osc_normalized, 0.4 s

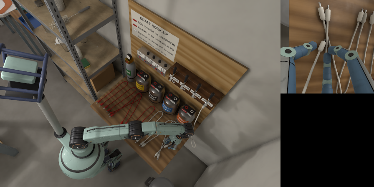R 390 -436 79, -39 22 -89, 40 91 5, 20, tips 0 -34 147, 9 5 147, -8 5 147. Base. Camera 4 -505 1444, 36 33 -87, 68 -74 0

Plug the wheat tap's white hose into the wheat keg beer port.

[-0.012, 0.002, -0.119, 0.016, 0.001, 0.011, 0.72, 0.000, 0.000, 0.000, 0.000, 0.000, 0.000, 0.000, 0.000, 0.000, 0.000, 0.000, 0.000]
